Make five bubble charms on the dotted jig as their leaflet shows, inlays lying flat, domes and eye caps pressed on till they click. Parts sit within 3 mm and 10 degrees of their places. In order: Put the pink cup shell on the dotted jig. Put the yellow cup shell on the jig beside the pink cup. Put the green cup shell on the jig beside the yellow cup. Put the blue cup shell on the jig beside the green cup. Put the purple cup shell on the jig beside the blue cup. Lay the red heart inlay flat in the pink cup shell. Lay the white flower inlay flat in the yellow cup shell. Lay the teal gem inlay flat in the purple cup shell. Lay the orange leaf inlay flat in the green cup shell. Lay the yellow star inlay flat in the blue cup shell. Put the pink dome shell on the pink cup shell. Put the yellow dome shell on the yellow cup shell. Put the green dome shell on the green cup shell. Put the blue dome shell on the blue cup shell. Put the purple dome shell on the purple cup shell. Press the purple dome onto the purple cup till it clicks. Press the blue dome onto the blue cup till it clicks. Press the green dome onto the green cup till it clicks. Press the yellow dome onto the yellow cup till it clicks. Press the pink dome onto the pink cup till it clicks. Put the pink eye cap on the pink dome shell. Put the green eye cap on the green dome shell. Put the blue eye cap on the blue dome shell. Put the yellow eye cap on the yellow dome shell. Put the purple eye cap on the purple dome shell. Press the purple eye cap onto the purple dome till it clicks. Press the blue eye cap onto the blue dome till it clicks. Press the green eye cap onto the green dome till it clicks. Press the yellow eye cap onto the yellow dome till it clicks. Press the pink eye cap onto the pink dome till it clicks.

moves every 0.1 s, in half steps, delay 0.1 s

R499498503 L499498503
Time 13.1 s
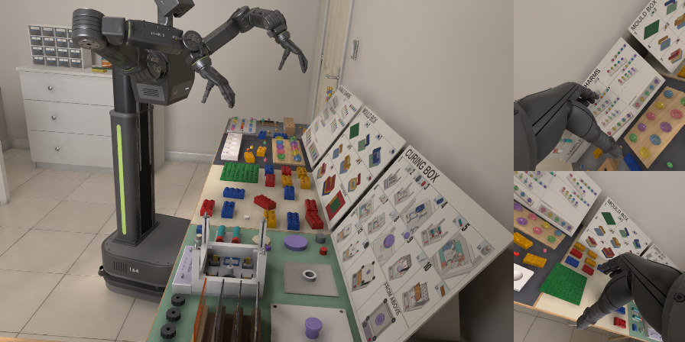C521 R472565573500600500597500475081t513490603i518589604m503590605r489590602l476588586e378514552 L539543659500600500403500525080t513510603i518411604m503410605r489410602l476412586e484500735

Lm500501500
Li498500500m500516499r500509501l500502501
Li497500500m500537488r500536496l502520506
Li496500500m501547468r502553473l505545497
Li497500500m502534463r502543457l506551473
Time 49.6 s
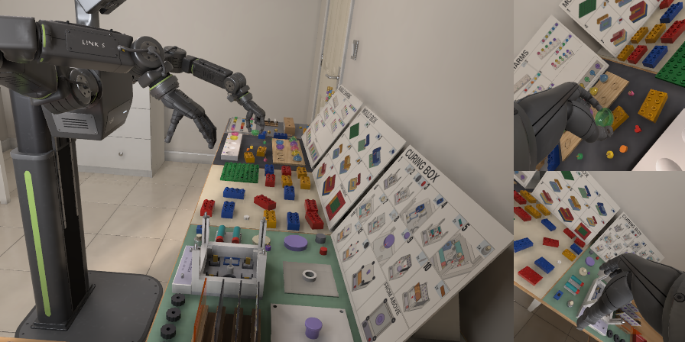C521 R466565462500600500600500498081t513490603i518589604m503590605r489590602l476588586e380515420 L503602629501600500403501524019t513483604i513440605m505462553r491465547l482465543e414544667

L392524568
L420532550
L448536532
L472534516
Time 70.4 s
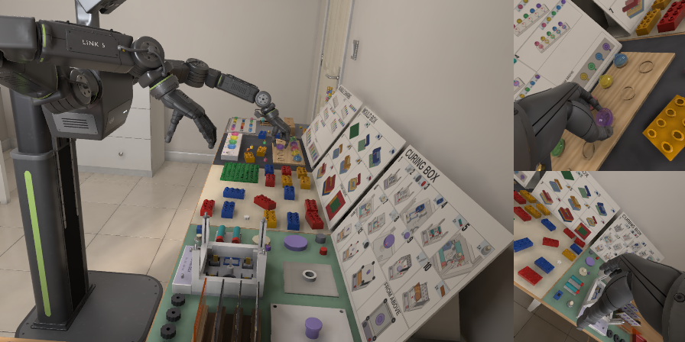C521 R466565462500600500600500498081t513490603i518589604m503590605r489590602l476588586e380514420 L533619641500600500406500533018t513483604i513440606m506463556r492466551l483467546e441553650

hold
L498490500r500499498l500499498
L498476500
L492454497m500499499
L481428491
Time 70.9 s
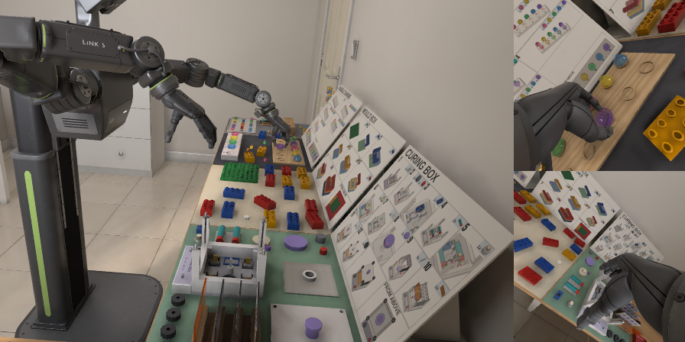C521 R466565462500600500600500498081t513490603i518589604m503590605r489590602l476588586e380514420 L533618641500600500406500533018t513483604i513440606m506463554r492466549l482466544e441553650

L458416476r500499499l500499499
L427418458
L399436442
L379456430e411464557
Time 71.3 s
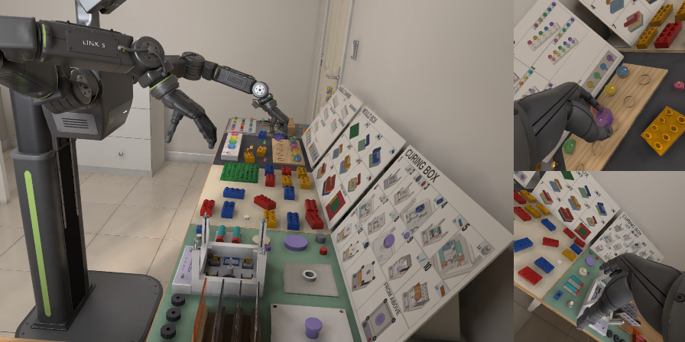C521 R466565462500600500600500498081t513490603i518589604m503590605r489590602l476588586e380514420 L529608638501600500406501533019t513483604i513440606m506462553r492465548l482465543e435546655

L368474424e412480551
L366486420e413492545
L363496418e420508537
L365502418e424516533
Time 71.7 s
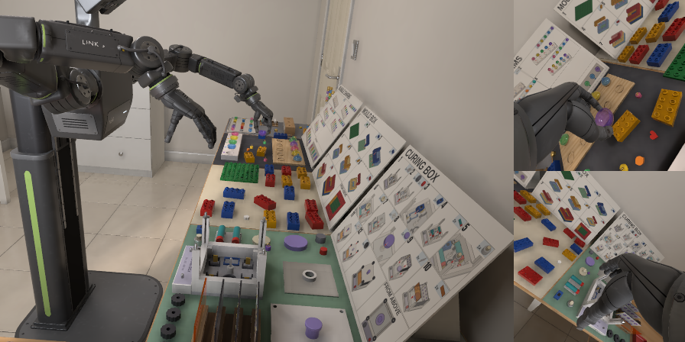C521 R466565462500600500600500498081t513490603i518589604m503590605r489590602l476588586e380514420 L510602627501600501406501533019t513483604i513440606m506462553r492465547l482465543e421542664

L370510421e435518525
L381518428
L403526441
L434534459498500502500
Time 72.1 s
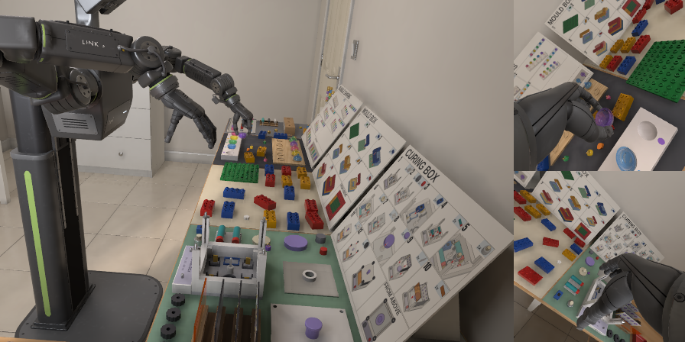C521 R466565462500600500600500498081t513490603i518589604m503590605r489590602l476588586e380514420 L491603616501600501406501533019t513483604i513440606m506462553r492465547l482465543e410544668

L460536477
L480532491
L491522495
L496512499
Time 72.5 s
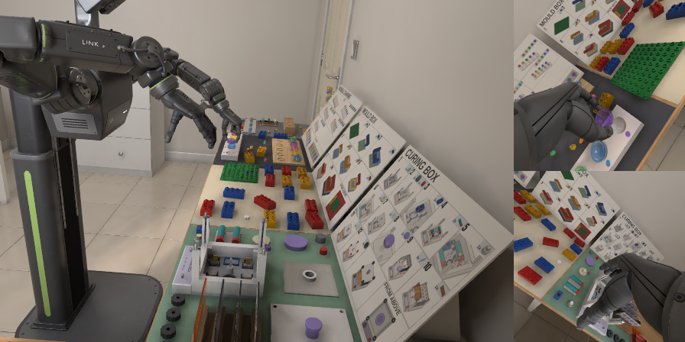C521 R466565462500600500600500498081t513490603i518589604m503590605r489590602l476588586e380514420 L483608611500600500406500533019t513483604i513440606m506462553r492465547l482465543e408546669

hold
hold
hold
hold
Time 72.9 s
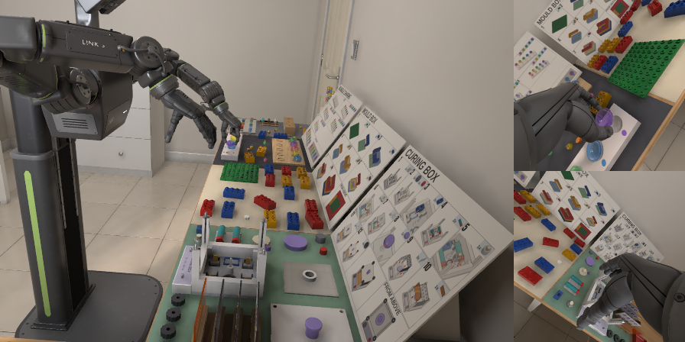C521 R466565462500600500600500498081t513490603i518589604m503590605r489590602l476588586e380514420 L483610611500600500406500533019t513483604i513440606m506462553r492465547l482465543e408547669

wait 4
L498510500
L498522500
L500532500
L500536500
L500534500
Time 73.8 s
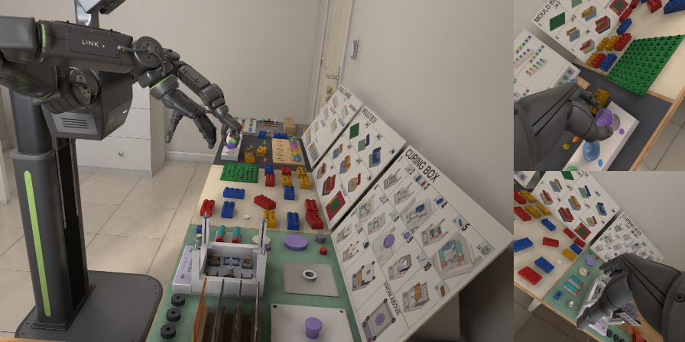C521 R466565462500600500600500498081t513490603i518589604m503590605r489590602l476588586e380514420 L483613611500600500406500533019t513483604i513440606m506462553r492465547l482465543e409547669

L498528500
L498520500
L498514500
hold
